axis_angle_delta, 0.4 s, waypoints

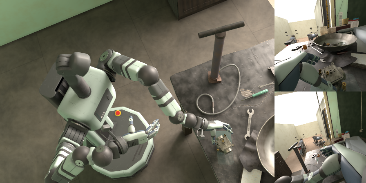R 429 -82 1441, -18 89 -43, 98 20 2, 81, tips 13 -10 103, 18 89 104, 3 90 105, -11 90 102. L 701 88 991, 56 -33 -76, -58 -81 -7, 81, tips 13 11 103, 18 -90 104, 3 -90 105, -11 -90 102. Camera 717 -360 2584, -28 30 -91, 90 41 -15

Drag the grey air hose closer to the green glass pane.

right position: 0.0 0.0 0.0; rotation: -0.78 -0.53 -0.33 0.1
left position: -1.3 0.8 4.1; rotation: 0.35 0.92 -0.19 0.2; thumb: 0.0 0.1 0.0; index: 0.0 0.1 0.0; middle: 0.0 0.0 0.0; ring: 0.0 0.0 0.0
